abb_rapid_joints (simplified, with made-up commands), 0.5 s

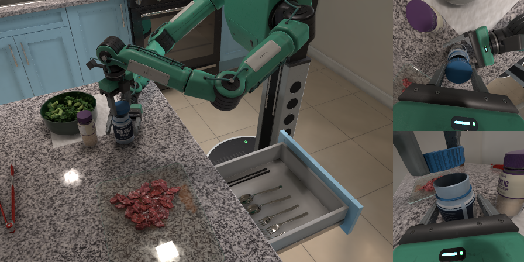R joints 55 6 -71 63 -64 11 -64, 742 191 185, 46 87 -15, 88 -47 0, 88. L joints 76 23 -60 69 68 -107 158, 728 179 281, 0 1 -100, -88 -48 0, 58. Torso joints 692. Camera 914 1174 994, -33 -69 -64, -90 43 0
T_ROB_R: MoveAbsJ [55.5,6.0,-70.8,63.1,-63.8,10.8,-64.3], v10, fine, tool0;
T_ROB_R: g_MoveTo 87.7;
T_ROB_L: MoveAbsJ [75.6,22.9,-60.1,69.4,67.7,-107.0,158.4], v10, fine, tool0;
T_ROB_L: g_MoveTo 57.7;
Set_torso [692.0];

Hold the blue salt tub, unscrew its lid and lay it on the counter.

T_ROB_R: MoveAbsJ [57.0,11.2,-74.6,69.5,-63.8,8.1,-60.0], v60, fine, tool0;
T_ROB_R: g_MoveTo 100.3;
T_ROB_L: MoveAbsJ [75.8,36.3,-68.1,83.3,76.6,-102.0,128.7], v200, fine, tool0;
T_ROB_L: g_MoveTo 50.9;
